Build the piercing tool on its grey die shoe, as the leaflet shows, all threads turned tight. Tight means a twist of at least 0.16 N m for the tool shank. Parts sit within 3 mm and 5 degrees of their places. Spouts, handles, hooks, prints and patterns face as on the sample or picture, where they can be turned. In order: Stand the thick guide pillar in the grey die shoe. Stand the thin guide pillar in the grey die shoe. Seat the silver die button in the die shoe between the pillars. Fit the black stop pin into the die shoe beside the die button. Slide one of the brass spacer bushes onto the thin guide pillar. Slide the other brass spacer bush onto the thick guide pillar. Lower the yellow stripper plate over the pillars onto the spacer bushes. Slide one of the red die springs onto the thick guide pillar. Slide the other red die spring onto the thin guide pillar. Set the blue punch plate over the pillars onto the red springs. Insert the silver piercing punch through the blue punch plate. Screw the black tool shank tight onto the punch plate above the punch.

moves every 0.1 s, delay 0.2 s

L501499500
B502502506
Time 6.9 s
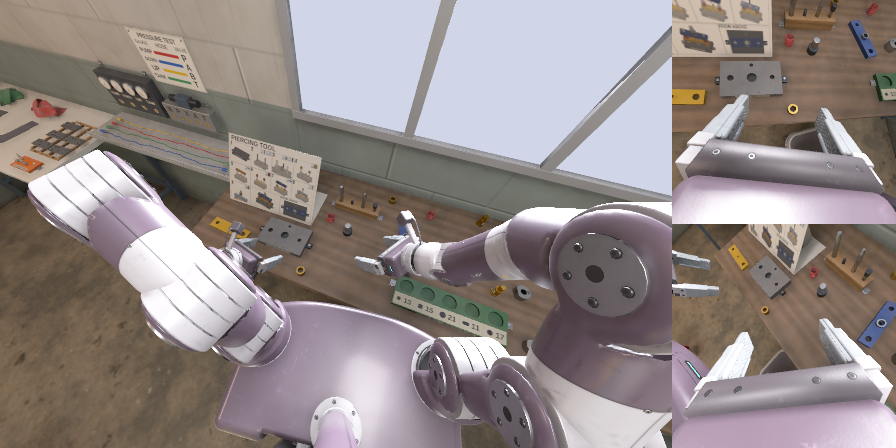C557 R527637322451574547576510564094e556532265 L450661335538573557582501443094e436550295

R501499499 B508507521
L499500500 B515514538
B519518549
B519518550
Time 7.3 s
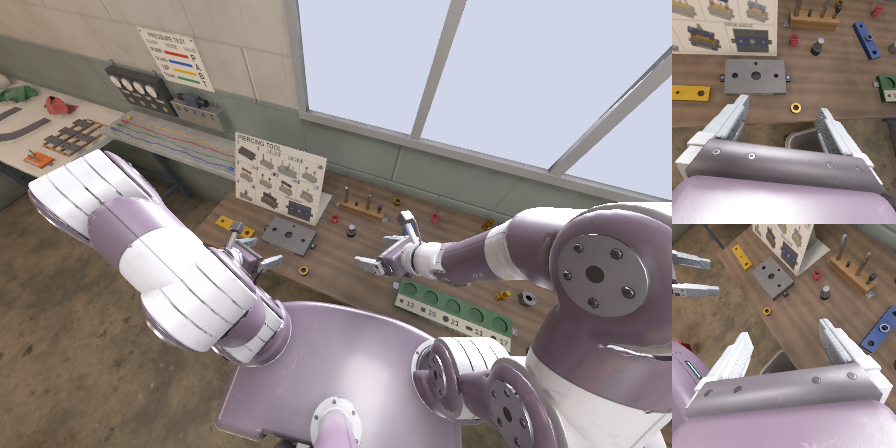C556 R526637322451573547576510564094e556532265 L450660335538573557582501443094e436550296

B516514542
B509508524
hold
hold
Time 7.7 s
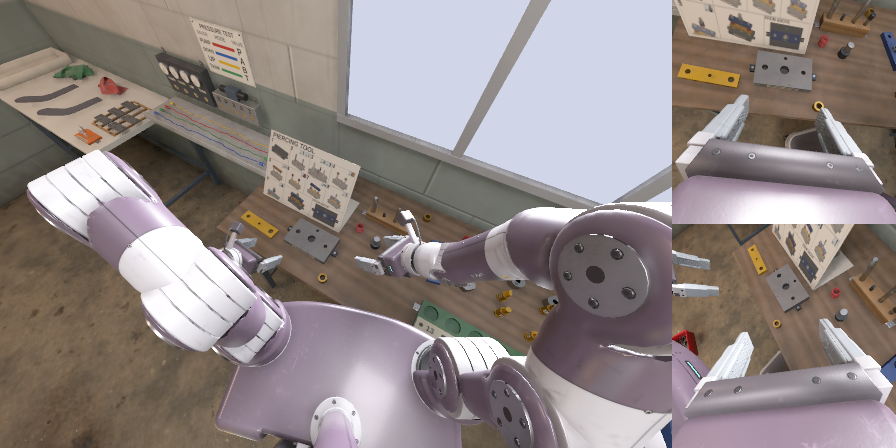C557 R527638321451574546576510564094e558532262 L451661334538573556582500443094e438550292

hold
hold
hold
hold
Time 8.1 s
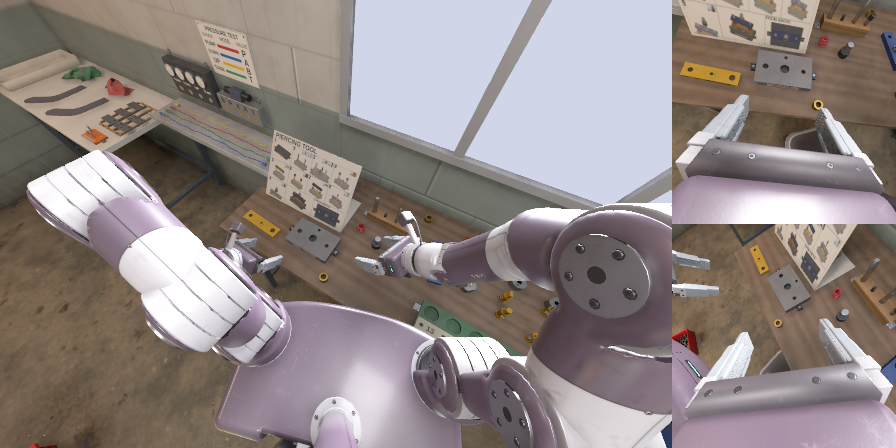C556 R527637322451573547576510564094e556532266 L450660335538573557582501443094e435550296

hold
hold
hold
hold
